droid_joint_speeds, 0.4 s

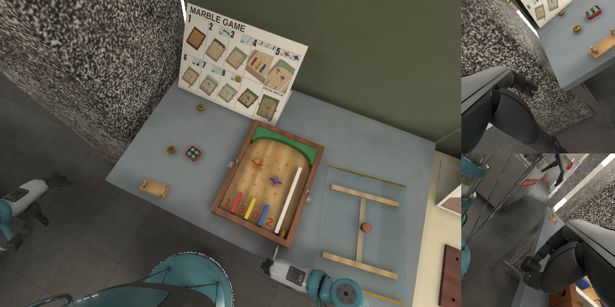R joints -47 21 33 111 94 -72 -98, 145 -341 41, 14 21 -97, 50 83 25, 9, tips 15 30 124, 15 63 125, 7 45 62. L joints 5 56 -28 131 29 -63 33, 371 241 127, 0 0 -100, -95 32 0, 96, tips 15 12 123, 21 -106 124, 4 -106 125. Torso joints 395. Base. Camera 183 -222 808, 39 -5 -92, -9 -100 1

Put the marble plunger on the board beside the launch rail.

[0.06, 0.05, -0.01, -0.05, 0.01, -0.01, 0.03, 1.00, 0.000, 0.000, 0.000, 0.000, 0.000, 0.000, 0.000, 0.000, 0.000, 0.00, 0.00, 0.00, 0.00, 0.00, 0.00, 0.00, 0.00, 0.000, 0.000, 0.000, 0.000, 0.000, 0.000, 0.000, 0.000, 0.000, 0.000, 0.000, 0.000, 0.000]
